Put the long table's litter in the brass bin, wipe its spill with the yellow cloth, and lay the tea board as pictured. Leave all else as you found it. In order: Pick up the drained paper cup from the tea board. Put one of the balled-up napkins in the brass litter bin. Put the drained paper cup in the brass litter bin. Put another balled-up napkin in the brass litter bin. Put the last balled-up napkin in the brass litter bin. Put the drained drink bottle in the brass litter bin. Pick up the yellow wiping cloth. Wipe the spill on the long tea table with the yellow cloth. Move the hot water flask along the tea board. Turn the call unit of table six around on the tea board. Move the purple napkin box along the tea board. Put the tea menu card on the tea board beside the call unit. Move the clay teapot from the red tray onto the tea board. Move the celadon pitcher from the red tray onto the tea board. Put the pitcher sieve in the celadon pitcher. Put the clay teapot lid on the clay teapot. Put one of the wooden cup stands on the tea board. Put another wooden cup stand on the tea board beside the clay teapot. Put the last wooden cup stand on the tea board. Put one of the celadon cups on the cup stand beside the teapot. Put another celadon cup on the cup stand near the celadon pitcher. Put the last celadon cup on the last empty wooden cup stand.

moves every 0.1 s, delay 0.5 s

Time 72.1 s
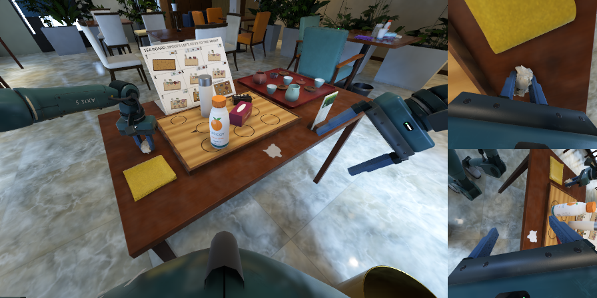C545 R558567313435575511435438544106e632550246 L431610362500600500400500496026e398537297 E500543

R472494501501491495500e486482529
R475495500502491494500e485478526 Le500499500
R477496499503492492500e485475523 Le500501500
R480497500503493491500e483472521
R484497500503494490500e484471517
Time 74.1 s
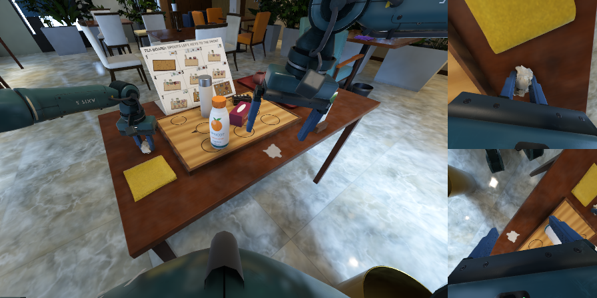C545 R529560320488599506401488511106e601502278 L431610362500600500400500496026e399537297 E500543

R505496503502501496500e495492496
R503498502e496495498
R502499501501501499500
hold
R500500500
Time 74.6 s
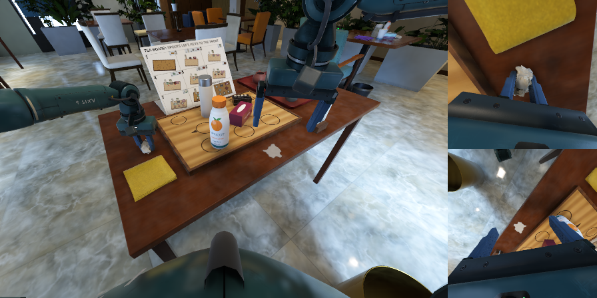C545 R533557323499599512401498514106e597494275 L431610362500600500400500496026e399537297 E500543

hold
hold
hold
hold
R499500499
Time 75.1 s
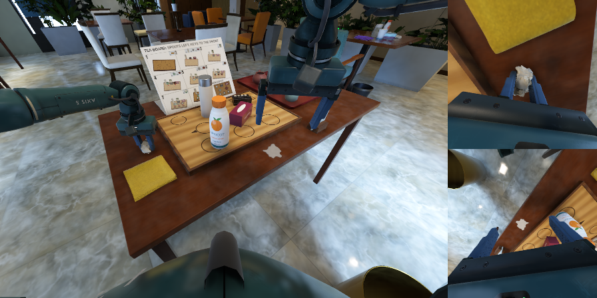C545 R534556323502599514401500515106e596492274 L431610362500600500400500496026e399537297 E500543

hold
hold
hold
hold
hold
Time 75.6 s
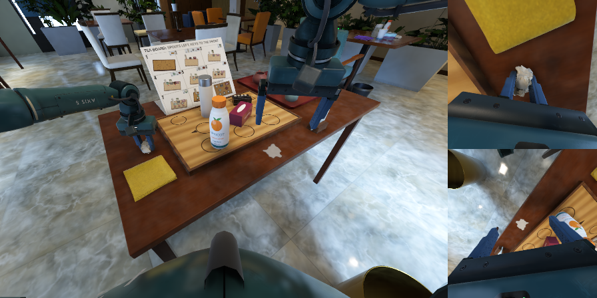C545 R534557323502599513401500515106e596492274 L431610362500600500400500496026e398537297 E500543

R497500503500500500494 L500498500
R484497515503501499500 L500486500
R469494527505502499493 L500474500
R461492533506502499500 L499473500
R461493534506502499494e456496518 L500479500
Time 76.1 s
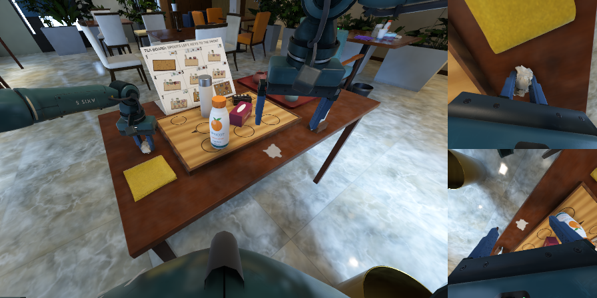C545 R534556323502599514401500515106e596492274 L431610362500600500400500496026e399537297 E500543

R461493534507502499500e454498515 L501486500
R462493534507502499500e455502514 L500491500
R462495535507502499500 L500495500
R464497534507502499500
R472500527505501499500
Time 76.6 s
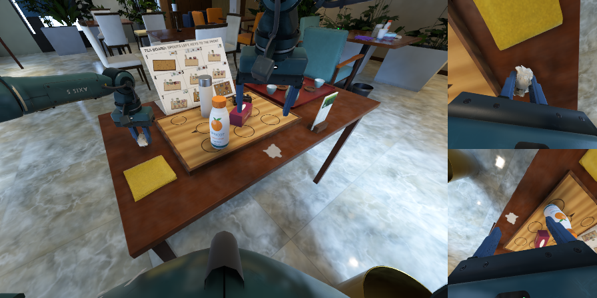C545 R519554337504598521402500518087e578490283 L430599362500600500400500496026e398532296 E500543

R482502518504500500500 L500500500
R491504511
R497505507
R499504504
hold
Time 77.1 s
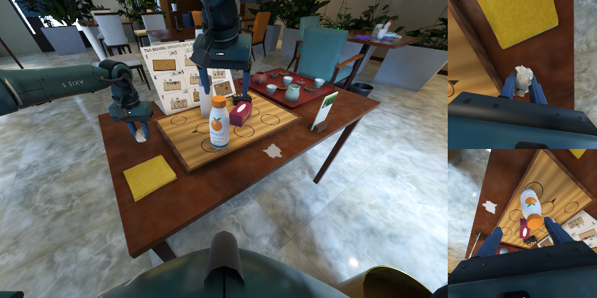C545 R500552354508595531402501522087e555495291 L431597362500600500400500496026e398531296 E500543

hold
hold
R499515504
R498529507501501500500
R498536510
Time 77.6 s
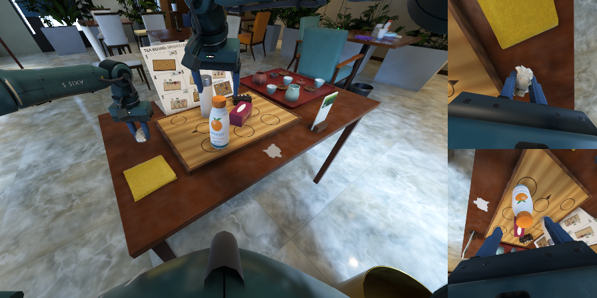C545 R497554358507594533402500522087e552497292 L431597362500600500400500496026e398531296 E500543

R500533511500500500500e495514509
R502533512e495514508
R503532511
R502524508
R501513505
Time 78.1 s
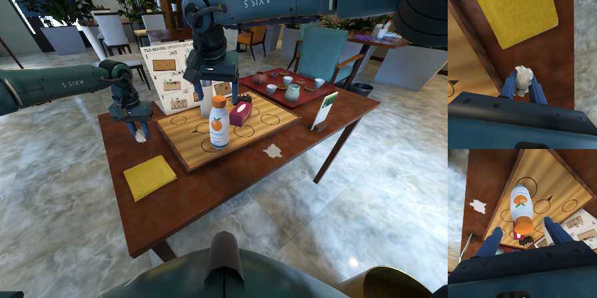C545 R497564361508594534403500522087e551501295 L431597362500600500400500496026e398531296 E500543

R500507503
R500504502
R500502501
hold
R500500500500500500472
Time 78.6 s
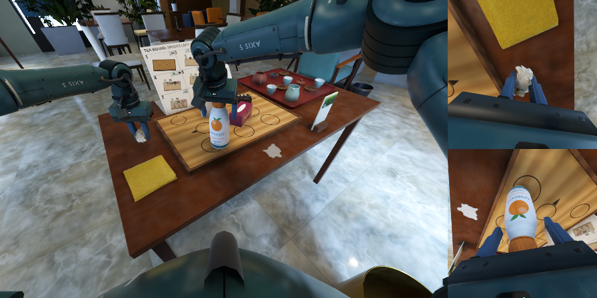C545 R498578365508594533402500522087e549508299 L431597362500600500400500496026e398531296 E500543

hold
hold
hold
hold
R500500500500500500494
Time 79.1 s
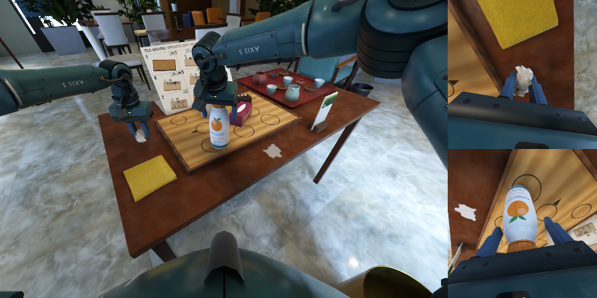C545 R498579366507594534402500522084e549509299 L431597362500600500400500496026e398531296 E500543

hold
hold
hold
hold
hold
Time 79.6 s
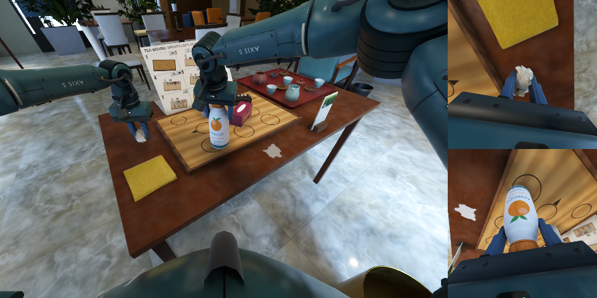C545 R498579366507594534402500522063e549509299 L431597362500600500400500496026e398531296 E500543

hold
R502498498500501500500 L501500497
R508486493499504500500 L505500480
R517474486498508500500 L509499461e477492479
R527478477497513501500 L510499452e475492476
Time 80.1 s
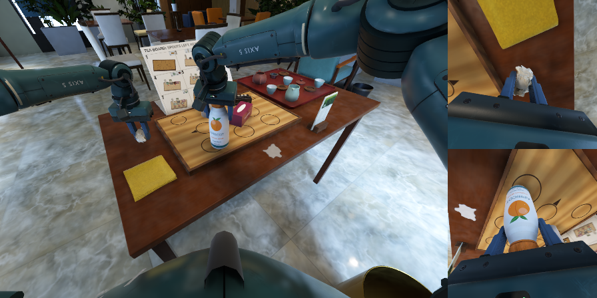C545 R498579366507594534402500522062e549509299 L431597362500600500400500496026e398531296 E500543

R535490471496517501500 L511500451e477495476
R538497468495518502500 L512501451e480498478
R538497468495518502500 L511501451e482500479
R538498468496518502500 L511500451e484500480
R538500468496518502500e537492485 L511500452e486500481
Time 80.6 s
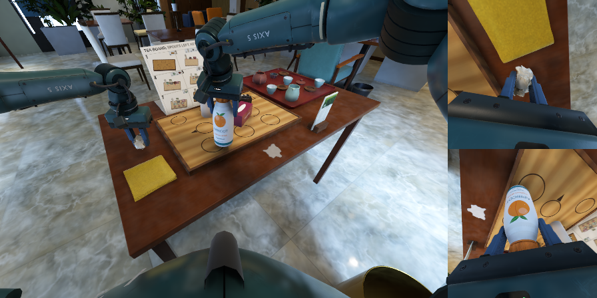C545 R505571360510595530406500533062e556502296 L434597348500600501400500496026e390529289 E500543

R538503468496518503500e540499487 L512501452e488501482
R538506468496518503500e540502486 L511502453e490502484
R537510469496518503500e542509488 L508501463500500500500e492501488
R535513470496518503500e544516489 L506501475
R535517471496518503500e543519488 L504502485
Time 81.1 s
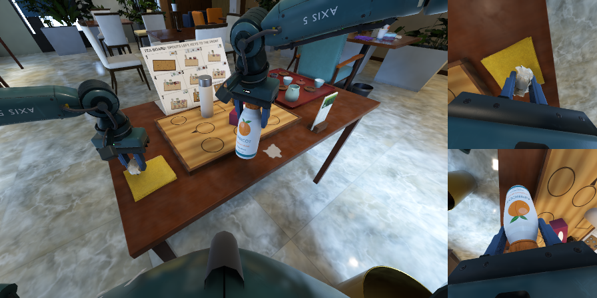C545 R525570342515597519422499563062e574493287 L439597322500600500400500496026e380529278 E500543

R534520472497517503500e542523486 L502503491
R532522472498517504500e541527484 L501502495
R531524473498518504500e541533482
R531525473498518504500e540537478
R531525473498518504500e538539473 L500500500
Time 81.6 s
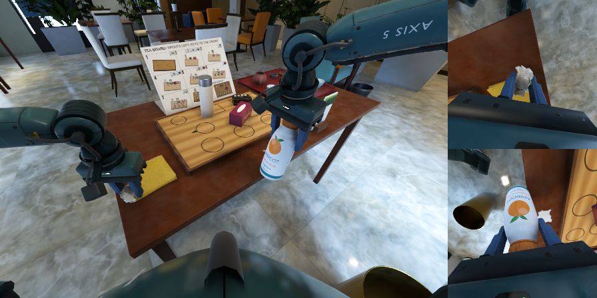C545 R545576325512599508448500585062e597499279 L443597304500600501400500496026e376529272 E500543

R531524474499517504500e536542468
R530524475499516504500
R523519481499513503500
R515512487500509502500
R509507492500505501500e506514487
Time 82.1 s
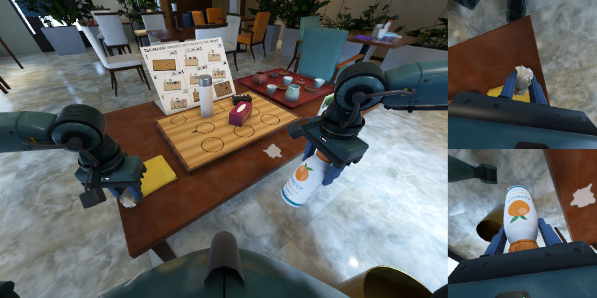C545 R562588309506600502479500598062e619517267 L443598303500600500400500496026e376529272 E500543

R506504495499503500500e505511492
R503502498
R501501500500501500500
R500500500
hold
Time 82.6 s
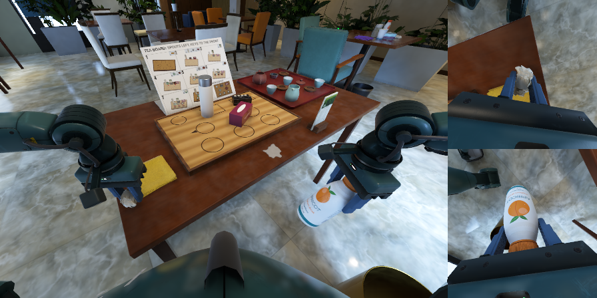C545 R572597300500600500500500600062e630532252 L443598303500600500400500496026e376529272 E500543

hold
B500500499
B500497494
B500493483
B500487471
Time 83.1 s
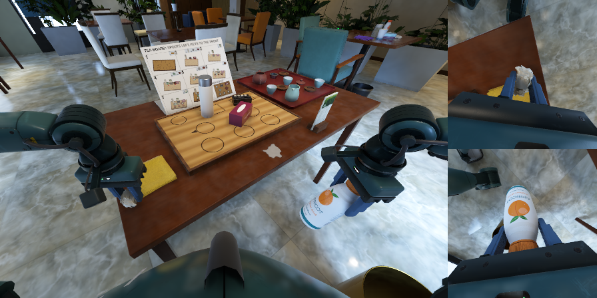C545 R573598299500600500502500600062e630533251 L443598303500600500400500496026e376529272 E500543

B500482459
B499478449
B499474440
B498471434
B498469429
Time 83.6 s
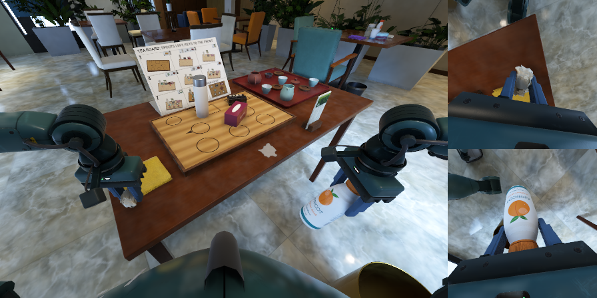C545 R573598299501600500502500600062e630533251 L443598303500600500400500496026e376529272 E500543

B498468425
B498467423
B498467424
B498469427
B498471431
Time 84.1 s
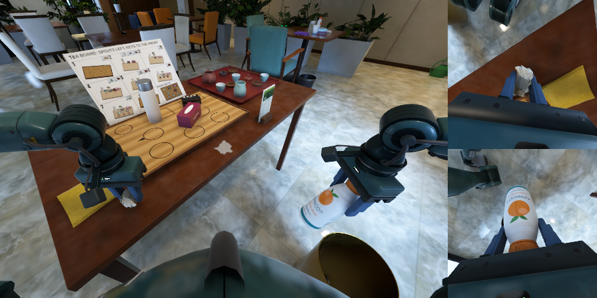C545 R573598299500600500502500600062e630533251 L443598303500600500400500496026e376529272 E500543

B499473437
B499476445
B499481455
B499486466
B500490477
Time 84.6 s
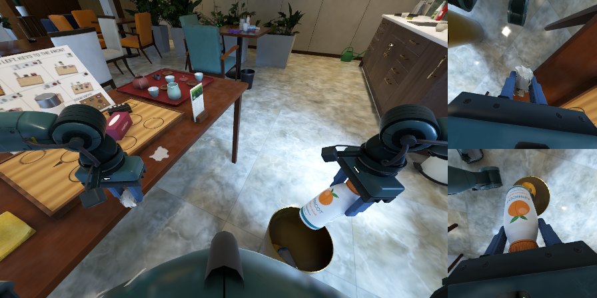C545 R573598299500600500502500600062e630533251 L443598303500600500400500496026e376529272 E500543

B500495489
hold
hold
hold
hold
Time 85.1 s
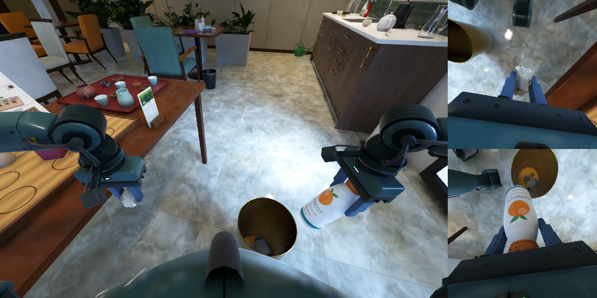C545 R573598299500600500502500600062e630533251 L443598303500600500400500496026e376529272 E500543

hold
hold
L516515504504505500500
L532530508507510499500
L539535509507513498500
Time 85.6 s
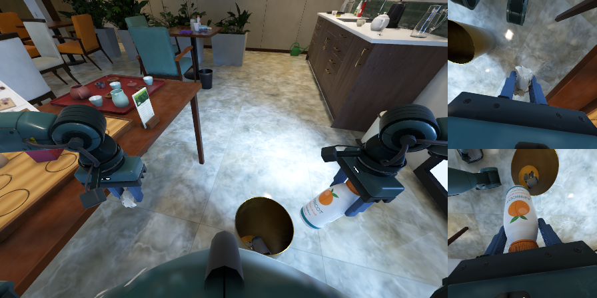C545 R573598299500600500502500600062e630533251 L443598303500600500400500496026e376529272 E500543

L539534509507513497500
L540534508505514496500e531514534
L541533508503515496500e533515532
L541533508502516497500e535517530
L540533508501517498500
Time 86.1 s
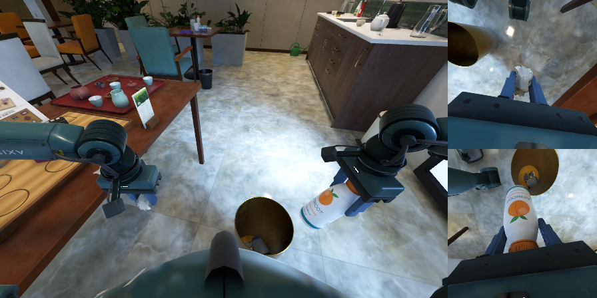C545 R573598299500600500502500600062e630533251 L454608305502600508400501509026e384531283 E500543

L540533508500517499500
L540533508500517500500
L539533508500517501500
L539533508501517501500
L538534509502515499500
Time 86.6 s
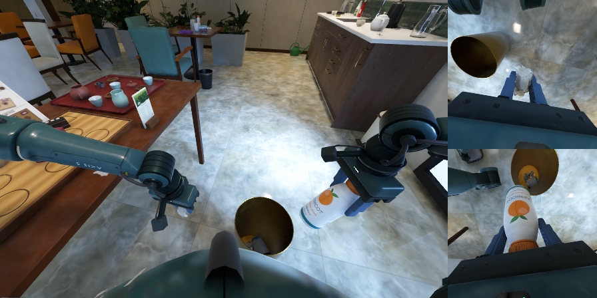C545 R573598299500600500502500600062e630533251 L476626309509599511407505536026e403540300 E500543

L538535509503514498500
L537536509505513497500
L537536509506511495500
L536537510507510493500
L536537510507509493500
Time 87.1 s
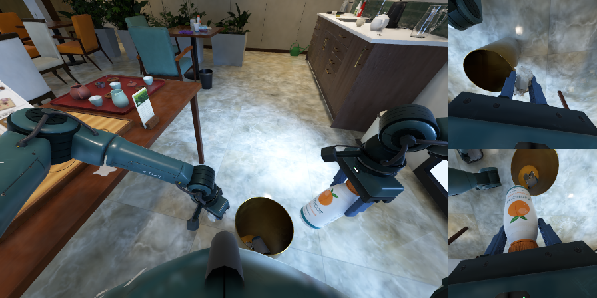C545 R573598299500600500502500600062e630533251 L497645314511599508422504563026e425553308 E500543

L536537510508508492500
L536537510509508491500
L535537510510507490500
L534536509509506490500
L525527507507505492500
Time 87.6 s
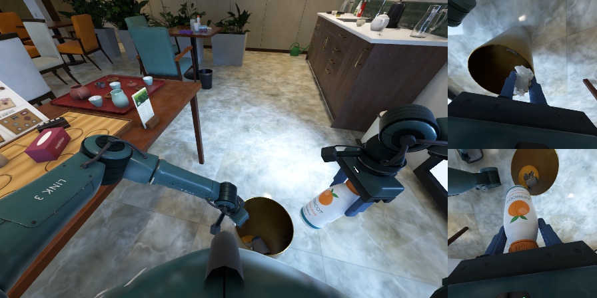C545 R573598299500600500502500600062e630533251 L516665318522596515437503578026e443569306 E500543

L515516504505503495540
L506507503503501497540
L502502501501500499540
L500500501500500500540
L500500500500500500540
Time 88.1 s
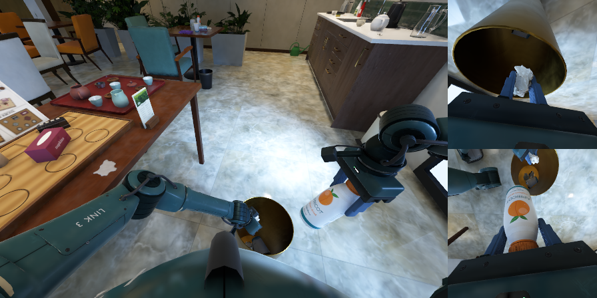C545 R573598299500600500502500600062e630533251 L534683322540588524447501585026e457585296 E500543

L500500500500500500539
hold
hold
hold
hold
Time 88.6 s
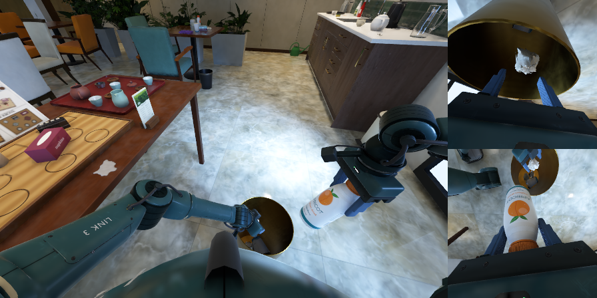C545 R573598299500600500502500600062e630533251 L536685323543587526448500586075e458587294 E500543

hold
hold
hold
hold
R495496507500493499500 L484484496496497504500
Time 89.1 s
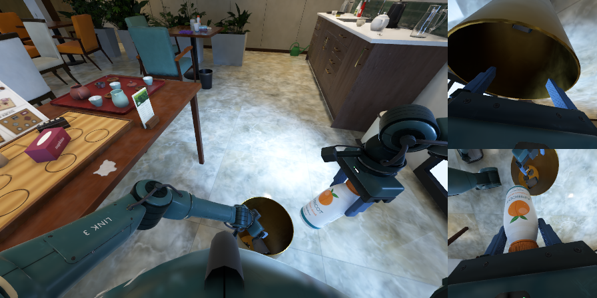C545 R573598299500600500502500600062e630533251 L536685323543587526448500586105e458587294 E500543

R491491513500485498500 L469468492492494509500
R489490516501482498500 L463461491490493510500
R489492516501482498500 L463461489490493510500
R489493516501483498500 L463461490491492509500
R488494516501483498500 L463462490492491508500
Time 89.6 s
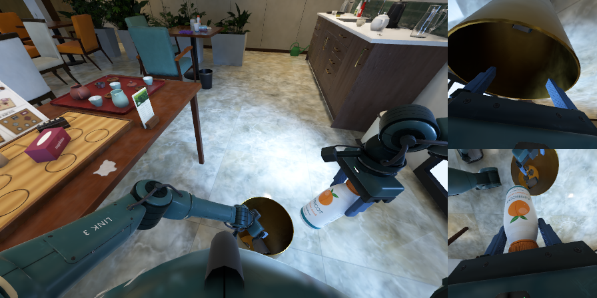C545 R572597301501600500498500600062e629532253 L533683322540588525447500585105e456585297 E500543

R488496517502483498500 L463462490492491507500
R487497518502483498500e487490518 L463461490493490506500
R487499517502483498500 L462463490494488505500
R486501517503482498500 L461463490495487504500
R485505518503482499500 L461463491497485502500
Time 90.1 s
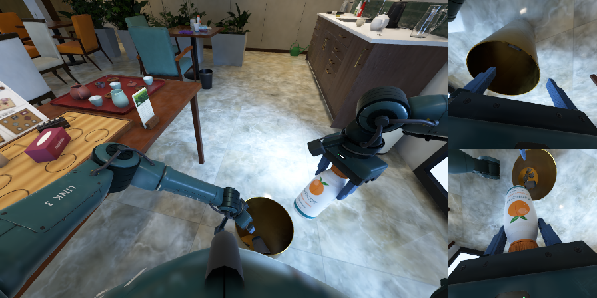C545 R567593309505600502465500594062e624527264 L513662317521597514435503576105e440566307 E500543

R485507518503483499500 L461465491498484500500e461472490
R484510519504483499500 L460466491499483499500e458475485
R483514519505484499500 L460467491500482499500e457479480
R481520519505484500500 L459466492500482500500
R480526519506483501500 L459466492499483501500
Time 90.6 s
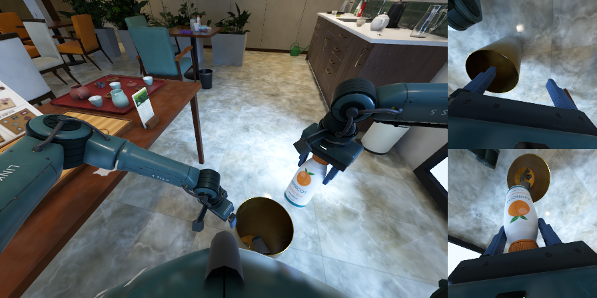C545 R559594319507599508436498577062e617524274 L493641313511599509419504559105e420551307 E500543

R480534519506484502500 L459467492499483502500
R480541518506486503500e486519517 L459466492498484503500
R482545515506489503500e487520515 L459465491496485503500
R484548511506491503500e487523514 L459465491494486503500
R487550508506494503500e488527512 L460464491492487503500
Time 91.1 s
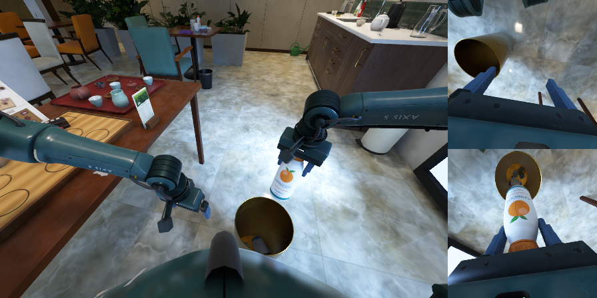C545 R550603330504598519415493553062e610527283 L471623308509599512405505530105e397539296 E500543

R489550506505496503500e488532510 L464466491491488502500
R492551503505498502500e488532508 L478479494494493501500
R494551500505500501500e488533506 L492493498
R498552498505502500500e487536504
R501552497504503499500e489538500
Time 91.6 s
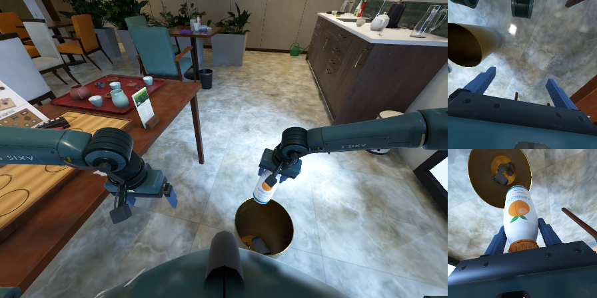C545 R540628337494596529407484533062e603539292 L449604304502600505400501503105e379531277 E500543

R503551494504504498500
R505551492504505496500
R509550489504506494500
R512548487503507493500
R516547484502508490500
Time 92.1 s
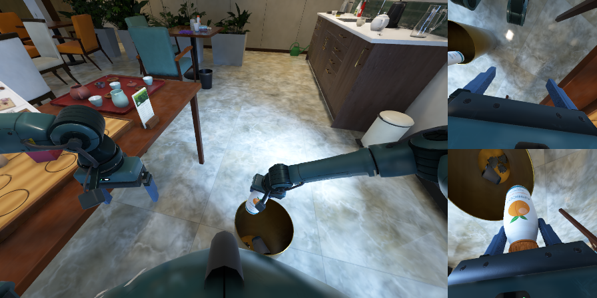C545 R537656337493593536407481531062e596558295 L443598303501600500400501497105e376530272 E500543

R517542483500508489500
R514531485499506491500
R509517490499504494534
R505507495
hold
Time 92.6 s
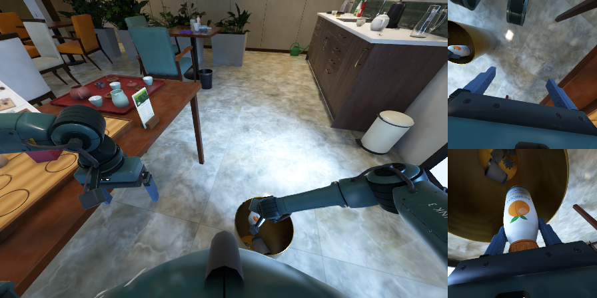C545 R542683331509591541409491541062e587578292 L443598303500600500400500497105e376530272 E500543

R501500500
hold
hold
R500500500
R500500500500500499500
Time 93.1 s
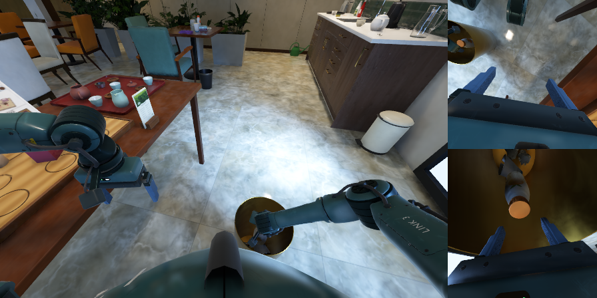C545 R546692326520590539412500547084e582585290 L443598303500600500400500497105e376530272 E500543

hold
hold
hold
hold
hold
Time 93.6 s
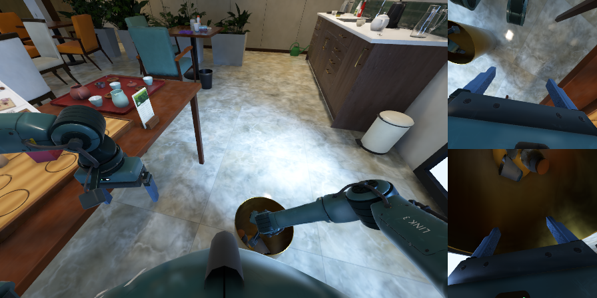C545 R546692326521590539412500547096e581585290 L443598303500600500400500497105e376530272 E500543

R491482509500496506500
R482463517501493512500
R481454520500492513500e522465510
R484452517498492511500e520463509
R488450514497493508500e519462507
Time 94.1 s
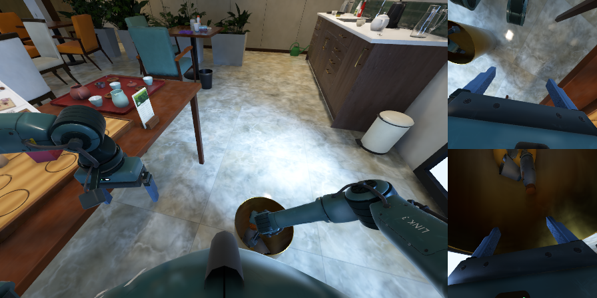C545 R546692326521590539412501547096e581585290 L443598303500600500400500497105e376530272 E500543

R492449511497494506500e516461506
R495449508496496504500
R498448506495497503500
R501448503495498501500
R504449501495499500500
